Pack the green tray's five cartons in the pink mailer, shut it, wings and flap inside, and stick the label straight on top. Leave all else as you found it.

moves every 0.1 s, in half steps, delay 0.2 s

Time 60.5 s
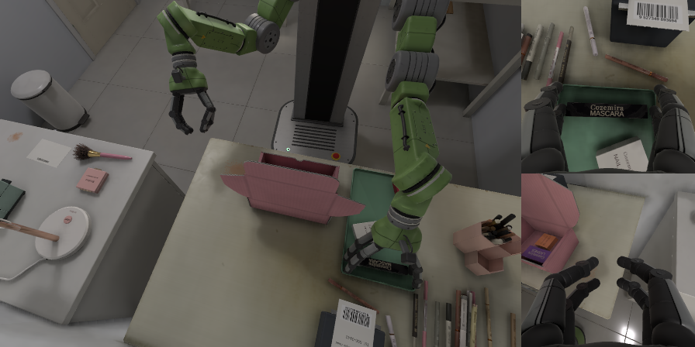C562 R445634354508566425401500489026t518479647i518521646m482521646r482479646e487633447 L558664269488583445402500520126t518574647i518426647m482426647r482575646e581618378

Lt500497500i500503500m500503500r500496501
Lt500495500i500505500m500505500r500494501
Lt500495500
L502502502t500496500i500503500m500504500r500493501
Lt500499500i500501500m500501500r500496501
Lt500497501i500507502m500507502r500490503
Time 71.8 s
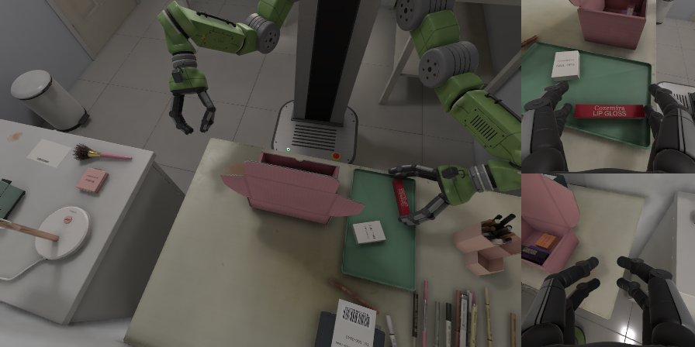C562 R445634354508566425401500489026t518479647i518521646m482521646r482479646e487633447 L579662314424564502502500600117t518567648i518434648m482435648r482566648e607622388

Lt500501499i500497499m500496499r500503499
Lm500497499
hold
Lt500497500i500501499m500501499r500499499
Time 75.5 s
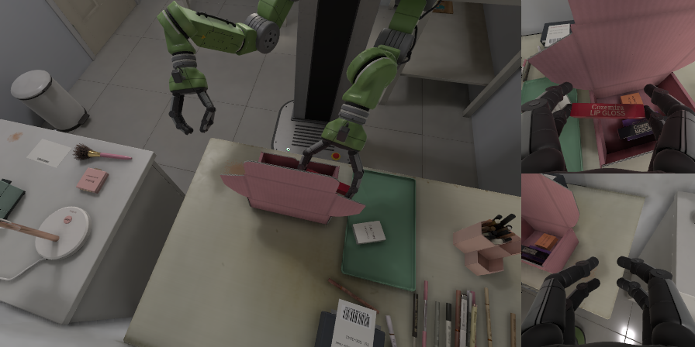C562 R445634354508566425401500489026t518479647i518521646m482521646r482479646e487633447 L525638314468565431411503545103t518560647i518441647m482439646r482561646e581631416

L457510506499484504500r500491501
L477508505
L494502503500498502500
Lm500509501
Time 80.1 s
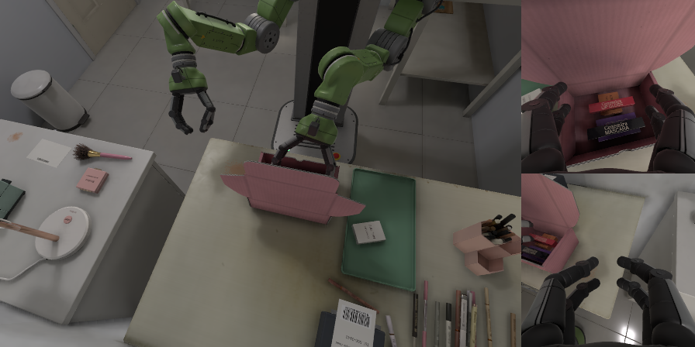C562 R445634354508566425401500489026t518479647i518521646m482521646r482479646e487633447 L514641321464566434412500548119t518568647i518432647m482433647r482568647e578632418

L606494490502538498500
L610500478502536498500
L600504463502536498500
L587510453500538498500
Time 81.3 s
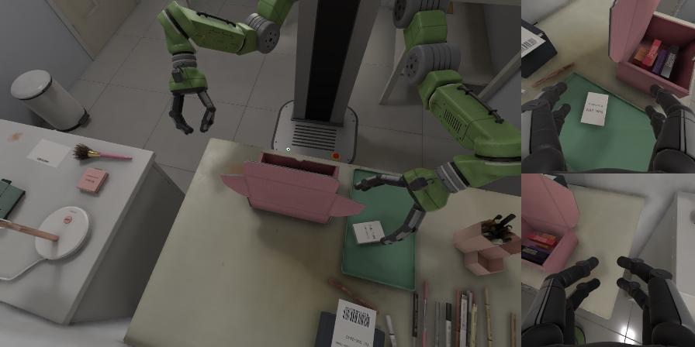C562 R445634354508566425401500489026t518479647i518521646m482521646r482479646e487633447 L556649297429569483476499597119t518568647i518432647m482433647r482568647e596620387

L496520487
L498504498498502498500
hold
hold
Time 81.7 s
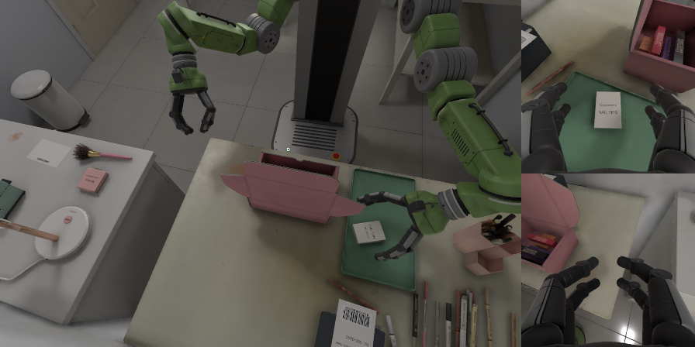C562 R445634354508566425401500489026t518479647i518521646m482521646r482479646e487633447 L556655291428569491487500599119t518568647i518432647m482433647r482568647e597614375

hold
hold
L498500502
hold
hold
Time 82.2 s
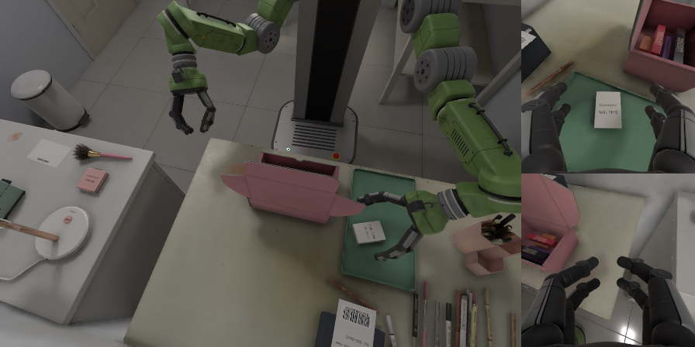C562 R445634354508566425401500489026t518479647i518521646m482521646r482479646e487633447 L555655292429569491487500599119t518568647i518432647m482433647r482568647e597613375

hold
Lt500494500i500505500m500506500r500494500
L500500502t500488500i500511500m500511500r500489500
L499502504t500488500i500511500m500512500r500488500
Li500511500m500512500r500489500
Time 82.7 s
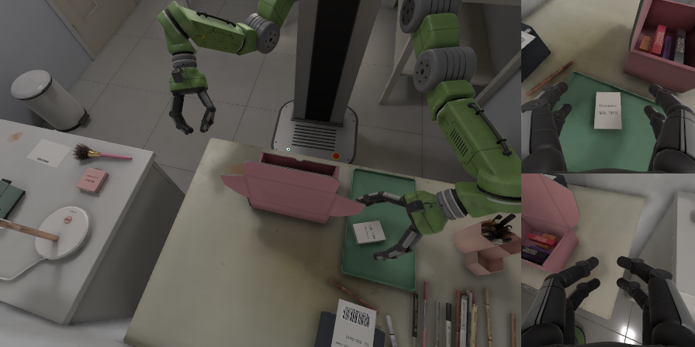C562 R445634354508566425401500489026t518479647i518521646m482521646r482479646e487633447 L555655292429569491487500599113t518564647i518435647m482436647r482564647e597614375

L500500502t500496500i500511500m500512500r500488500
L500500502t500496500i500511500m500512500r500488500
L500502502t500495500i500511500m500512500r500488500
L500502502t500493500i500511500m500505500r500490500
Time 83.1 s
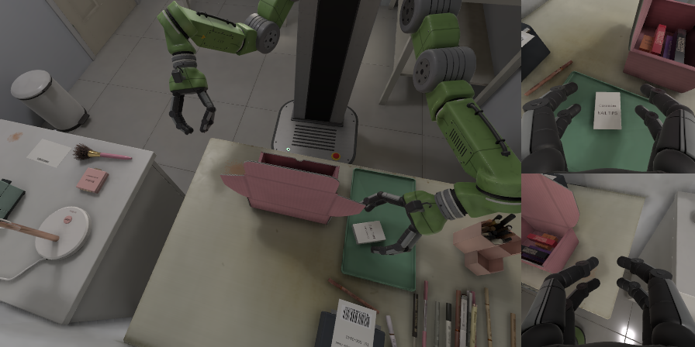C562 R445634354508566425401500489026t518479647i518521646m482521646r482479646e487633447 L555656292429569491487500599088t518554647i518450647m482451647r482549647e597614375

L500502502t500491500i500505500m500505500r500495500
Lt500491500i500505500m500504500r500496500
L500502502t500496500i500501500m500501500r500499500
Li500508499m500508499r500492499
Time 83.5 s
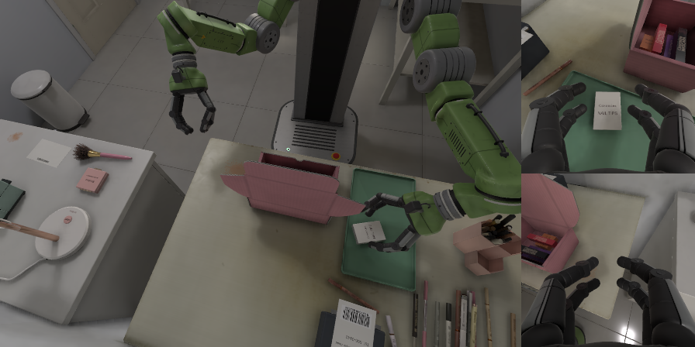C562 R445634354508566425401500489026t518479647i518521646m482521646r482479646e487633447 L555657292429570491487500599068t518544647i518460647m482460647r482539647e597614375

L500500502t500498500i500501500m500501500r500499500
L500502502i500502500m500502500r500498500
L500508502500498500500t500493499i500506499m500506499r500495499
L498514502t500497500i500499500m500499500r500502500
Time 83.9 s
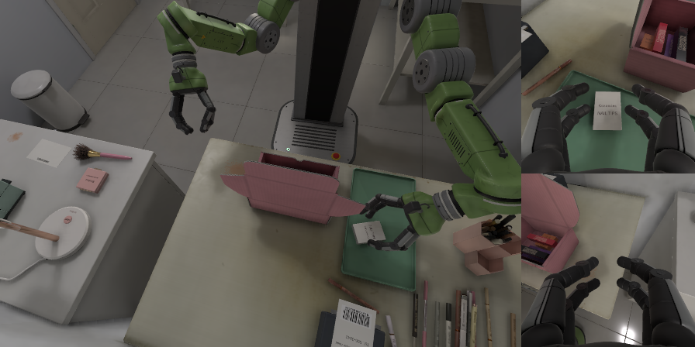C562 R445634354508566425401500489026t518479647i518521646m482521646r482479646e487633447 L555657292429569491487500599061t518541647i518464647m482464646r482535646e597614375

L496522503
L496528503
L496526503
L496518501m500499500
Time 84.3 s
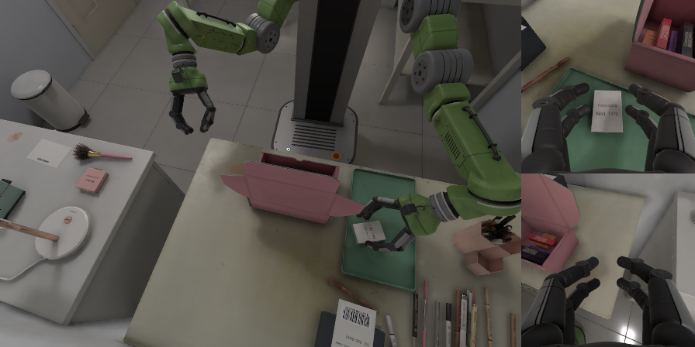C562 R445634354508566425401500489026t518479647i518521646m482521646r482479646e487633447 L554661292429569490486500599057t518537647i518464647m482464646r482536646e596615375

L496510501i500499500
hold
hold
hold
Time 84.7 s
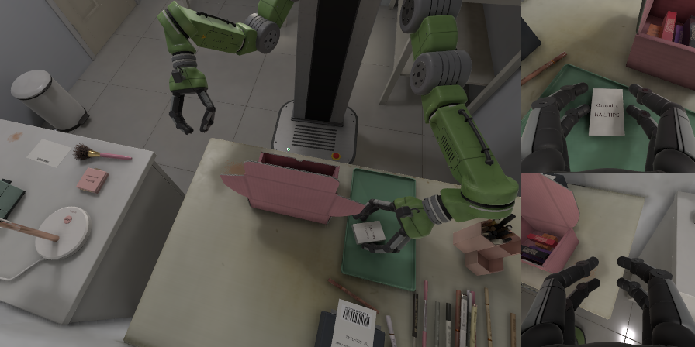C562 R445634354508566425401500489026t518479647i518521646m482521646r482479646e487633447 L553665292429570490486500599058t518537647i518463647m482463646r482537646e596616375

Lt500497500i500503500m500502500r500497500
Lt500495500i500505500m500505500r500495500
Lt500495500i500505500
Lt500495500i500505500r500495500
Li500504500m500505500r500495500
hold
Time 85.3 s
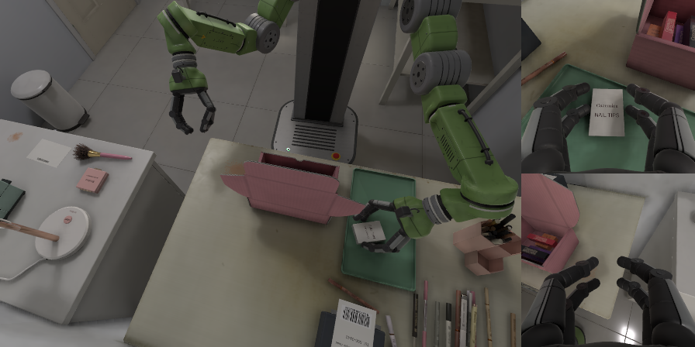C562 R445634354508566425401500489026t518479647i518521646m482521646r482479646e487633447 L553665292429570490486500599051t518533647i518467647m482466646r482535646e596616375

Lt500496499i500505499m500505499r500495499
Lt500493498i500509498m500509498r500491498
L499496504500498500500r500491499
L501472506498496500500t500503501i500497501m500502501r500497501
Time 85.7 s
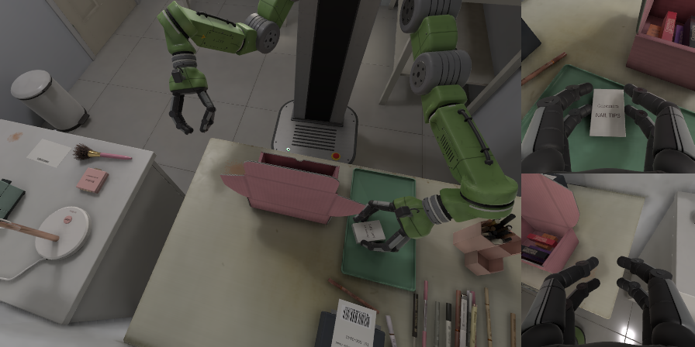C562 R445634354508566425401500489026t518479647i518521646m482521646r482479646e487633447 L553665292429570490486500599043t518529647i518471646m482468646r482533646e596616375

L501442510498492500500e499508522
L499424520498482500500r500497500e497520538
Re500500500 L498424532498470500500m500503500r500496500e492526559
Re500502498 L495436540500464500500m500504500e491528569
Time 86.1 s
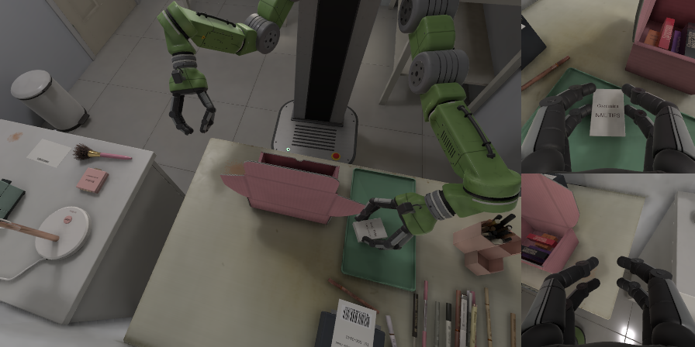C562 R445634354508566425401500489026t518479647i518521646m482521646r482479646e487633447 L553659292429570487483501599039t518528646i518473646m482468647r482532647e596617378

L490452541500462500500r500496500
L487466541500462500500m500505499r500495499
L481472540498462500500
L477476539498464502500m500505499
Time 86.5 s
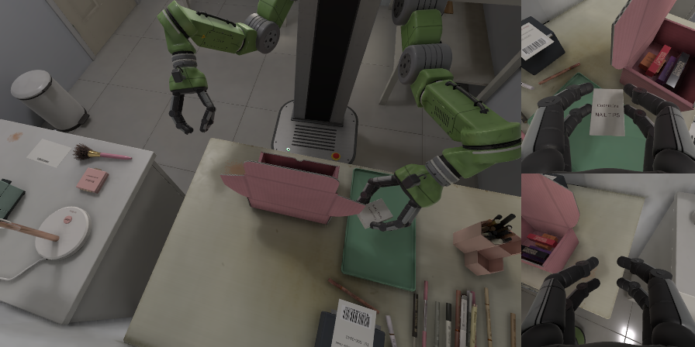C562 R445633354508566425401500489026t518479647i518521646m482521646r482479646e487633447 L553646299435570470459502591043t518530647i518471647m482468647r482531647e594624392

L470480542500462502500m500506499r500495499
L462484543500462500500r500494499
L452486544498462500500
L433486546498462502500
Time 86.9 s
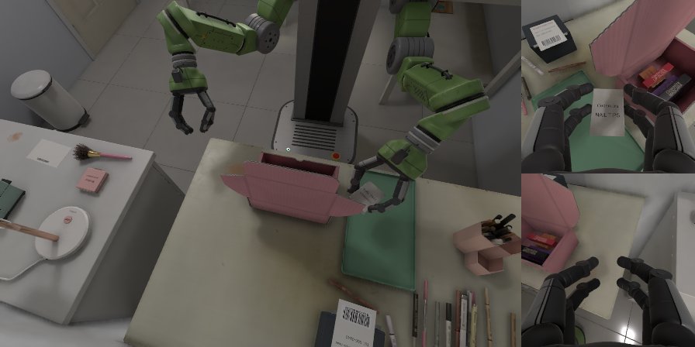C562 R445634354508566425401500489026t518479647i518521646m482521646r482479646e487633447 L548641307446569452436502576043t518530647i518471647m482469647r482531647e590629407

L417488545500462502500m500507498r500493498
L412494539502462502500
L419500530502462502500
L429506521502462502500m500508498
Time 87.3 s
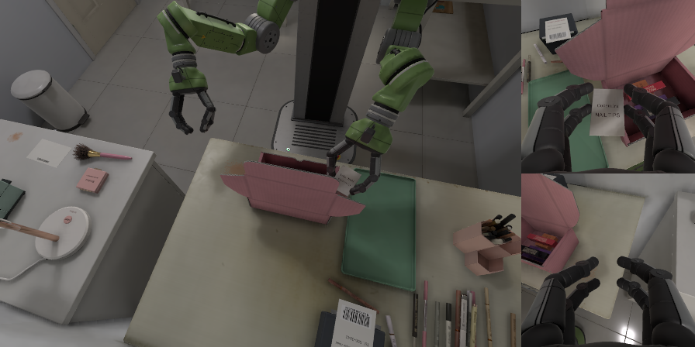C562 R445634354508566425401500489026t518479647i518521646m482521646r482479646e487633447 L535638316461569439417503556043t518530647i518471647m482469647r482531647e586631417

L437512518502464502500
L448514515500474502500r500492498
L460514511500486502500m500508499
L477510507
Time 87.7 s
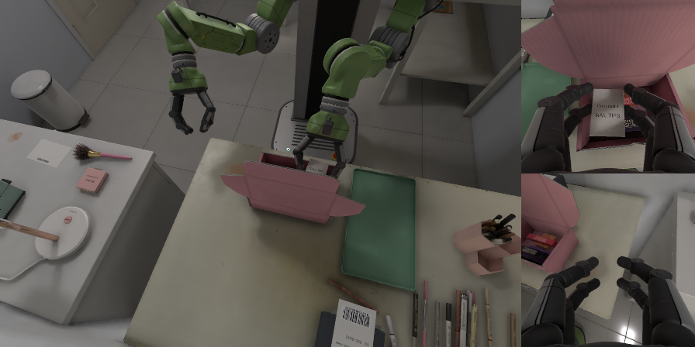C562 R445634354508566425401500489026t518479647i518521646m482521646r482479646e487633447 L519640320478569431405501531043t518530647i518471647m482469646r482531647e578629417

L494502503502498500500
Lm500509499
Lr500491499
Lm500510498
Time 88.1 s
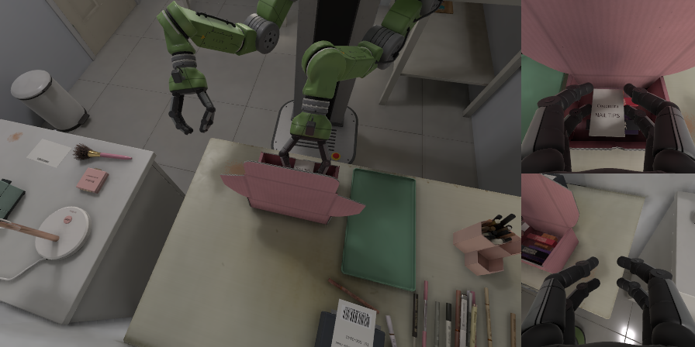C562 R444634354508566425401500489026t518479647i518521646m482521646r482479646e487633447 L514642322483570430403500524043t518530647i518471647m482469647r482531646e574629416

hold
hold
L504500501m500510498r500490498
hold
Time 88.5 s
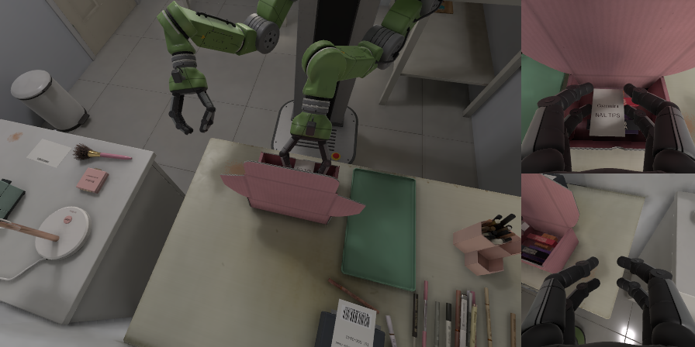C562 R445634354508566425401500489026t518479647i518521646m482521646r482479646e487633447 L514642322483570431403500524043t518530647i518471647m482469647r482531647e574628416

hold
L502498502r500489498
hold
L495502505m500511498
L483512508
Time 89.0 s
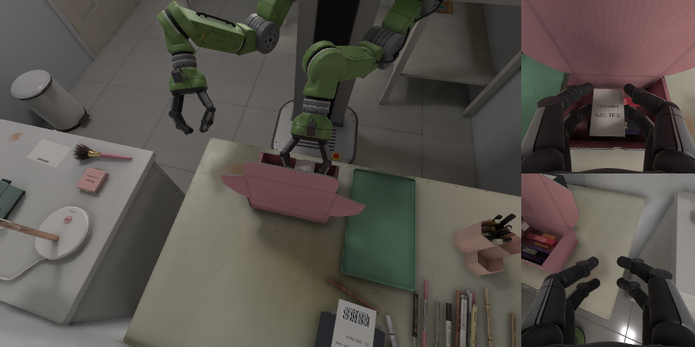C562 R445634354508566425401500489026t518479647i518521646m482521646r482479646e487633447 L514642322483570431403500524043t518530647i518471647m482470647r482531647e574628416

L477524509498502502500m500511497r500489497
L481536508r500488497
L489544505
L496544501
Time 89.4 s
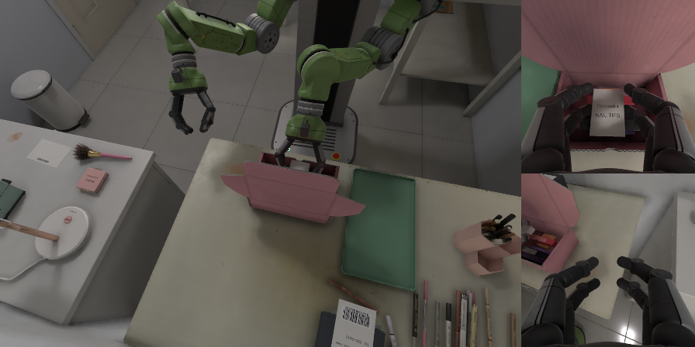C562 R444634354508566425401500489026t518479647i518521646m482521646r482479646e487633447 L510645323482569430403500525043t518530647i518471647m482470647r482531647e573629417

L502538502m500512498
L502526502r500488497
L502514502
hold
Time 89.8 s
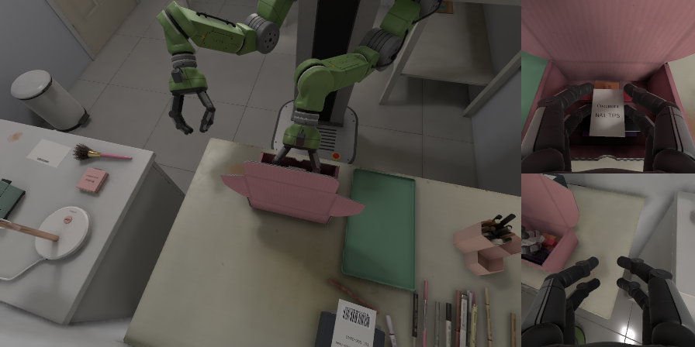C562 R445634354508566425401500489026t518479647i518521646m482521646r482479646e487633447 L509654323482569430403500525043t518530647i518471647m482469647r482530647e574632418

Lm500513497r500488497
hold
hold
Lt500505500i500494500m500507498r500493498
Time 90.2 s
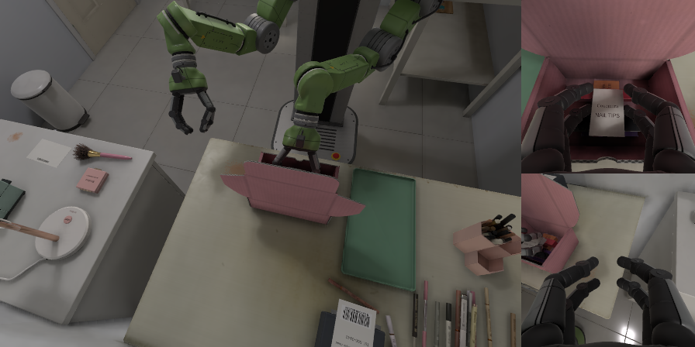C562 R445634354508566425401500489026t518479647i518521646m482521646r482479646e487633447 L509655323482569430403500525043t518530647i518471647m482469647r482530646e575632418

Lt500508500i500492500m500504498r500497498
L504496503m500502499r500498499
Lm500501499r500499499
L502494502m500500499r500500499
Lm500499500r500501500
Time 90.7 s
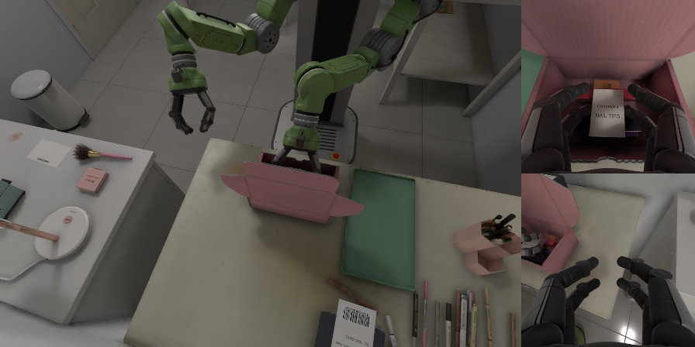C562 R445634354508566425401500489026t518479647i518521646m482521646r482479646e487633447 L509655323482569430403500525056t518536647i518464647m482469646r482531646e575632418

L502494502m500499500r500502500
L502494502m500498500r500502501
L502492502m500496501r500504501
L501486504m500496501r500504501
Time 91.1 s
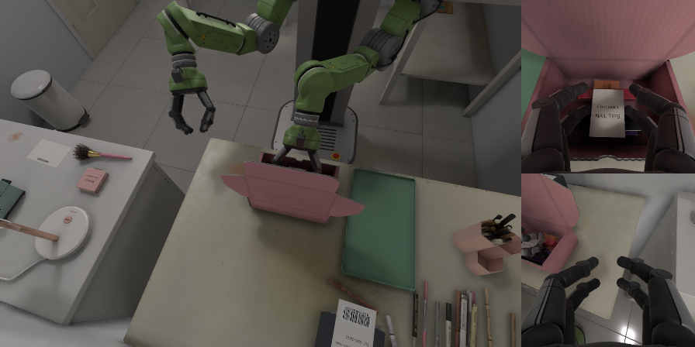C562 R445634354508566425401500489026t518479647i518521646m482521646r482479646e487633447 L509655323482569430403500525058t518537647i518463647m482467646r482533646e575632418

L505464509
L511444512m500498500
L517442510
L526454505
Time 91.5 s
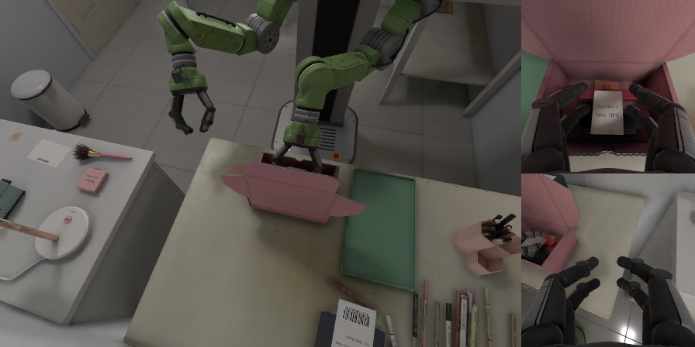C562 R445634354508566425401500489026t518479647i518521646m482521646r482479646e487633447 L509651324482569430403500525058t518537647i518463647m482464647r482537647e575631418

L541466495
L552472487e515504496
L551484483
L540492485
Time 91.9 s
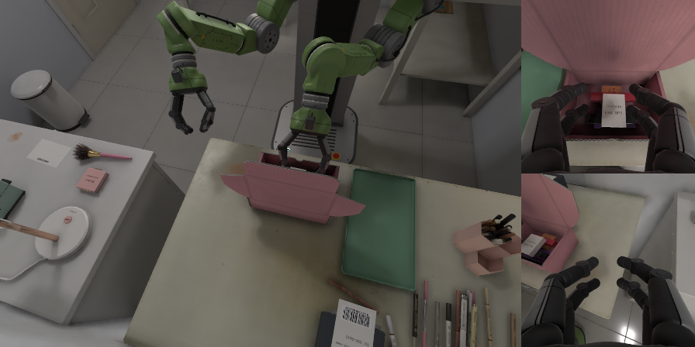C562 R444634354508566425401500489026t518479647i518521646m482521646r482479646e487633447 L515641325481569430403500525058t518537647i518463647m482463647r482537647e576629419

L525496491
hold
hold
hold
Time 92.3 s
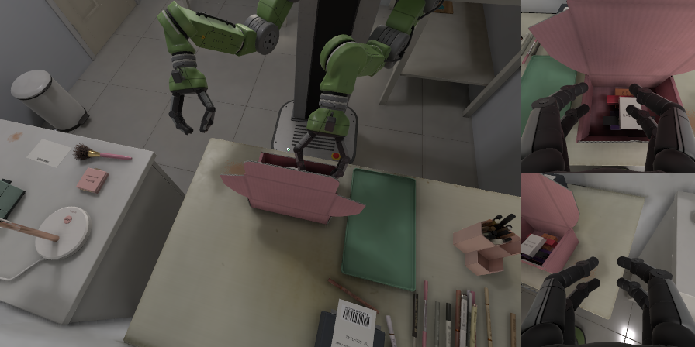C562 R445634354508566425401500489026t518479647i518521646m482521646r482479646e486633446 L523639322481569430403500525058t518537647i518463647m482462646r482537647e579630418

hold
B499500499
B490501494
B476502484
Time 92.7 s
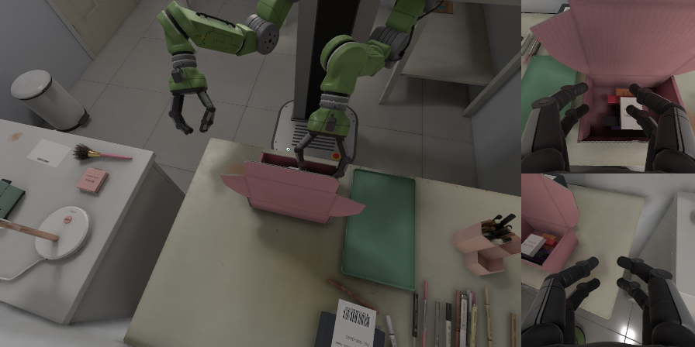C562 R445634354508566425401500489026t518479647i518521646m482521646r482479646e486633446 L523639322482569430403500525058t518537647i518463647m482462646r482537647e579630418

B462503474
B457503471
B463502476
B478501486
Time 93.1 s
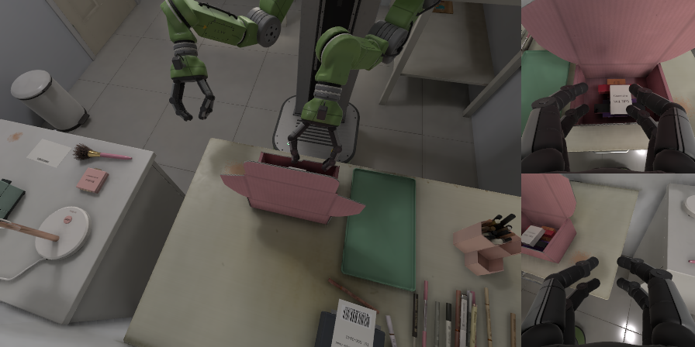C562 R442634370504566425400500495026t518479647i518521646m482521646r482479646e488633458 L518639333478569431405500530058t518537647i518463647m482462646r482537647e579630426

hold
hold
hold
hold
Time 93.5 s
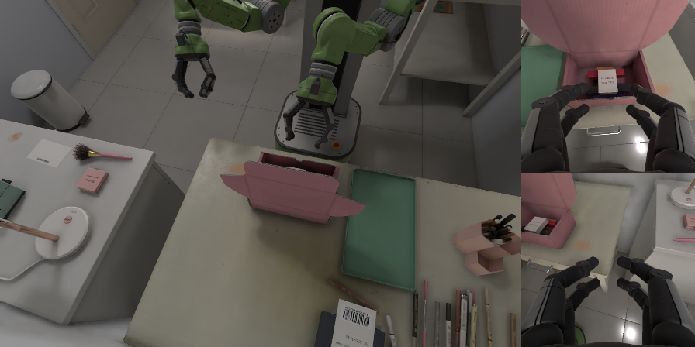C562 R441633383501565424400500498026t518479647i518521646m482521646r482479646e491633471 L516638344475569432406500534058t518537647i518463647m482462646r482537647e580630435

hold
hold
hold
hold
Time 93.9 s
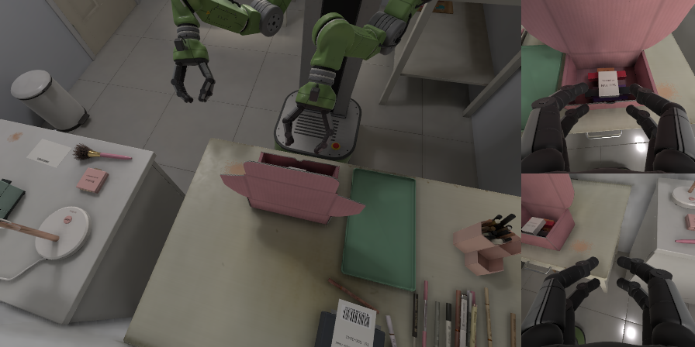C562 R441633382501566425400500498026t518479647i518521646m482521646r482479646e490633470 L516639343476569432406500534058t518537647i518463647m482462646r482537647e580630434

hold
hold
R518484484503492508500t500504499i500497500m500497500r500503500 L506498499t500496500i500503500m500503500r500497500
R535468466508482519500t500506499i500496500m500496500r500504500 L513498494500502500500t500491500i500509500m500509500r500491500
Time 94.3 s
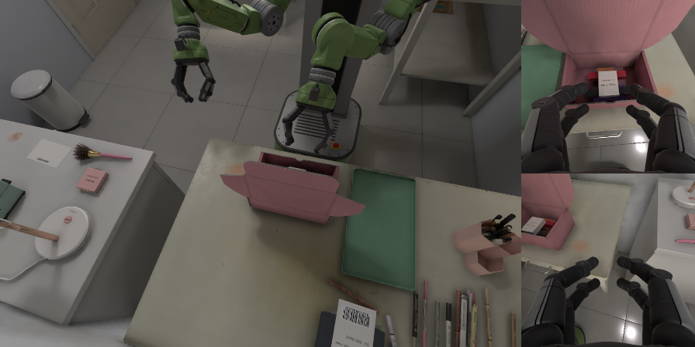C562 R441634381501566425400500498026t518479647i518521646m482521646r482479646e490633470 L516639342476569432406500534058t518537647i518463647m482462646r482537647e580630434

R545458450511476524500t500505500i500496500m500496500r500504500 L516500486t500488500i500512500m500512500r500488500
R548458442511476526500t500504500i500496500m500496500r500504500 L519502482500502500500t500488500i500512500m500512500r500488500
R553454436511476526500t500504500i500496500m500496500r500504500 L519502480500504500500i500511500m500512500r500489500
R557452435511474526500t500505500i500496500m500496500r500504500 L521502481t500496499i500506499m500505499r500494499
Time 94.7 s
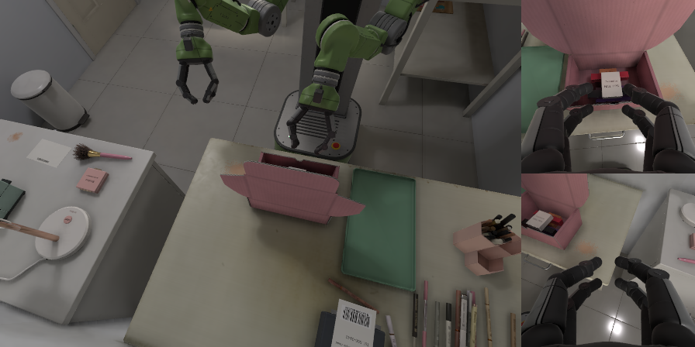C562 R447628374502570429402487485017t518485646i518517646m482517646r482483646e488631465 L518639340475569432406500535039t518527647i518472647m482471647r482528647e580630434

R560448431511474524500t500504500i500496500m500496500r500504500 L523502479498504502500t500498500i500502500m500501500r500498500
R562448430511474524500t500504500i500496500m500496500r500504500 L525502477498504502500i500502500m500501500r500499500
R564448426509474523500t500504500i500496500m500496500r500504500 L527502475498504500500t500495499i500506499m500507499r500494499
R566448426509474523500t500504500i500495500m500495500r500505500 L526502473500504500500t500498500i500502500m500502500r500498500
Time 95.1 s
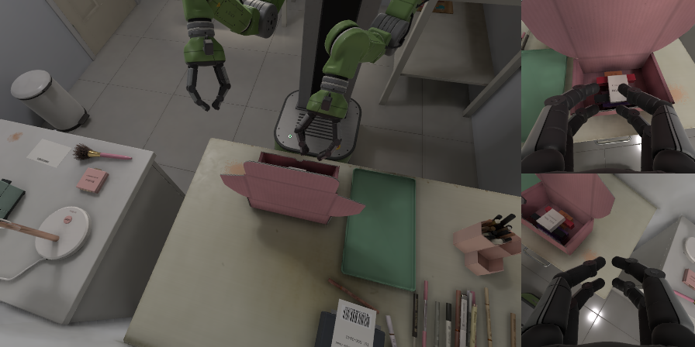C562 R459618359501576435410472466007t518490646i518513646m482513646r482487646e486623452 L522640336473569433407500537026t518521647i518479646m482478646r482521646e582630432

R567450424509474523500t500504500i500495500m500495500r500505500e515448417 L526502473500504500500t500497499i500503499m500502499r500497499
R567452424509474523500i500495500m500495500r500505500e519446418 L526502475500504500500t500501501i500498501m500499501r500501501
R564456426509474523500t500501500i500498500m500499500r500501500e525446421 L525502477
R564460428509472523500t500510495i500485493m500486493r500514493e528444425 L523500481498504502500
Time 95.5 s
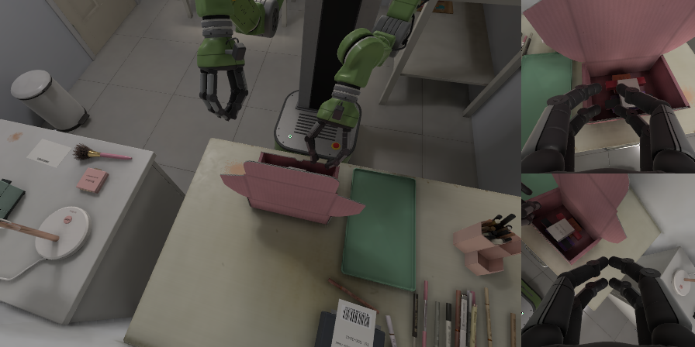C562 R473608343499581441424461448000t518494647i518508647m482508647r482492647e488612435 L527641330471569434408500540019t518518646i518483646m482482646r482517646e583631430

R562466430509472523500t500505498i500493497m500494497r500506497 L519502482i500499500
R560468429509472523500 L516500484500502500500
R558472429509474523500i500495498 L514500486500502500500
R556476431509474523500t500504498m500496498r500504498 L513500490
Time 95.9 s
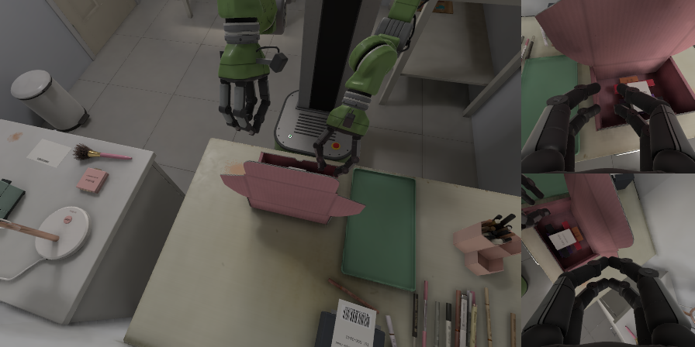C562 R486601327496585448444455431000t518495647i518507647m482506646r482494646e494600419 L532641325469568434409500542022t518519647i518481647m482481647r482519647e585631429

R553482432507474523500t500503498 L513500490500502500500
R549488438507474521500i500495497 L509498491
R539492449506478517500i500496498 L509500493498502500500
R527496461502484512500 L507500495
